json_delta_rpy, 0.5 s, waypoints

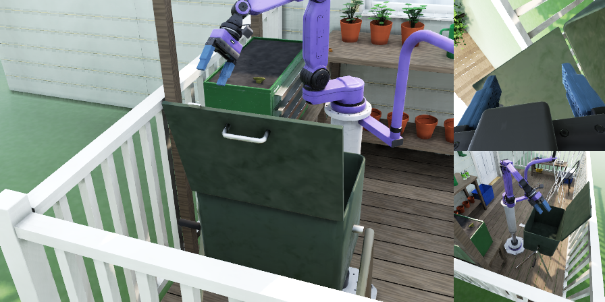R 539 92 1252, 62 41 -67, -67 -17 -73, 82. Camera 988 1410 1826, -29 -81 -52, -93 37 -6

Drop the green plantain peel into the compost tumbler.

{"arm": {"position": {"x": -77.4, "y": -163.8, "z": -62.4}, "rotation": {"roll": -6.8, "pitch": 12.8, "yaw": -19.2}}}
